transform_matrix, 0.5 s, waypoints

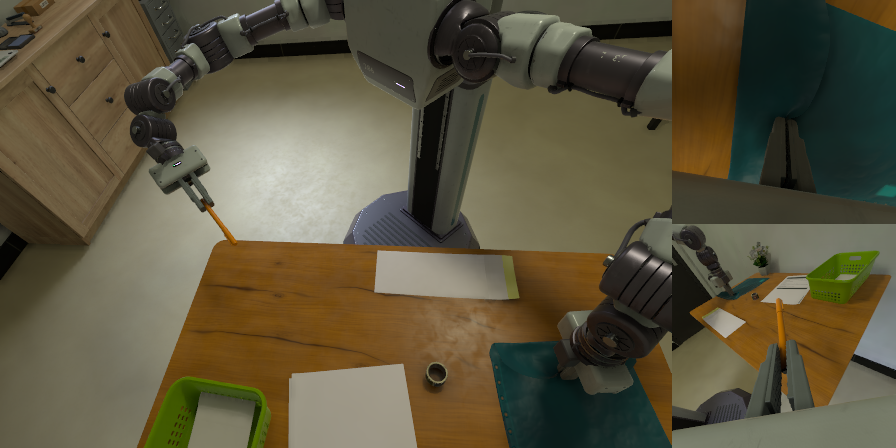R 608 -18 904, 0 93 -36, 100 0 0, 9. L 283 625 745, 2 3 -100, 60 80 4, 2. Camera 640 561 1450, -30 -53 -79, -78 61 -12
right matrix: 0.002 1.000 -0.004 0.608 0.357 0.003 0.934 -0.018 0.934 -0.003 -0.357 0.904; gripper: 0.009
left matrix: -0.802 0.597 0.019 0.283 0.598 0.801 0.031 0.625 0.003 0.037 -0.999 0.745; gripper: 0.002

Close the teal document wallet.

right matrix: 0.002 1.000 -0.004 0.608 0.357 0.003 0.934 -0.017 0.934 -0.003 -0.357 0.905; gripper: 0.000
left matrix: -0.802 0.597 0.007 0.283 0.597 0.802 0.009 0.624 0.000 0.012 -1.000 0.758; gripper: 0.005
